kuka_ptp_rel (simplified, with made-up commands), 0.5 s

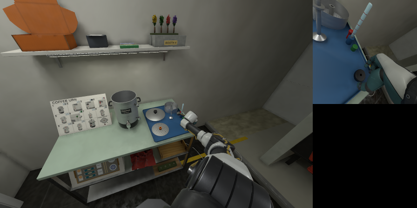R joints -1 53 58 21 -52 71, 299 -751 41, 0 0 -100, 20 -98 0, 35, tips 15 12 125, 15 81 125, 6 44 74, -10 40 66, -22 39 59. Torso joints 388. Base. Head -46 35. Camera 59 -70 747, 56 -59 -58, -72 -69 1

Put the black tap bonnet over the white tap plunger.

PTP_REL {A1 3.14, A2 -2.47, A3 -4.75, A4 -2.23, A5 2.47, A6 -1.85}
